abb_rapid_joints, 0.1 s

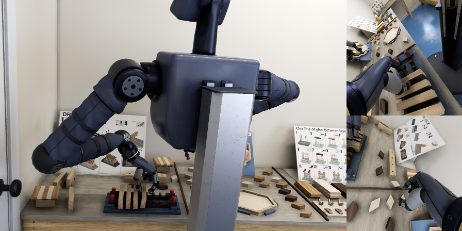R joints 79 66 -119 128 29 -33 49, 388 -187 992, 0 0 -100, 73 68 0, 15, tips 15 26 124, 15 68 126, 6 43 74, -10 40 66, -21 39 59. L joints 11 42 -53 122 61 -68 -50, 256 81 927, -2 2 -100, 25 97 2, 24, tips 15 -28 123, 24 -68 126, 7 -67 125, -10 -41 64, -21 -39 58. Torso joints 877. Base. Camera -812 469 1491, 89 -40 -22, -39 -92 9
T_ROB_R: MoveAbsJ [78.6,65.5,-119.4,127.5,28.7,-33.2,49.2], vmax, fine, tool0;
T_ROB_R: g_MoveTo 15.1;
T_ROB_R: Set_thumb [15.0,25.6,124.1];
T_ROB_R: Set_index [15.1,68.2,125.5];
T_ROB_R: Set_middle [6.3,43.1,74.0];
T_ROB_R: Set_ring [-9.7,40.3,66.0];
T_ROB_R: Set_little [-21.1,38.6,59.4];
T_ROB_L: MoveAbsJ [11.3,42.4,-53.2,121.7,61.5,-68.0,-49.8], vmax, fine, tool0;
T_ROB_L: g_MoveTo 24.4;
T_ROB_L: Set_thumb [15.5,-28.1,123.3];
T_ROB_L: Set_index [24.1,-67.7,125.7];
T_ROB_L: Set_middle [6.6,-67.3,125.5];
T_ROB_L: Set_ring [-10.2,-40.6,64.2];
T_ROB_L: Set_little [-21.2,-38.7,57.9];
Set_torso [877.3];
Set_base [0.0,0.0,0.0];

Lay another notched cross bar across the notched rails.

T_ROB_R: MoveAbsJ [78.7,65.5,-119.4,127.6,28.9,-33.3,49.1], vmax, fine, tool0;
T_ROB_R: g_MoveTo 14.9;
T_ROB_R: Set_thumb [15.2,25.7,124.1];
T_ROB_R: Set_index [15.0,67.9,125.4];
T_ROB_R: Set_middle [6.3,43.2,74.3];
T_ROB_R: Set_ring [-9.7,40.4,66.0];
T_ROB_R: Set_little [-20.9,38.6,59.4];
T_ROB_L: MoveAbsJ [10.7,43.0,-50.0,124.0,61.4,-69.0,-45.8], vmax, fine, tool0;
T_ROB_L: g_MoveTo 37.1;
T_ROB_L: Set_thumb [16.5,-15.1,125.3];
T_ROB_L: Set_index [24.0,-68.8,125.7];
T_ROB_L: Set_middle [6.6,-69.3,125.5];
T_ROB_L: Set_ring [-10.2,-40.6,66.2];
T_ROB_L: Set_little [-20.6,-38.5,58.8];
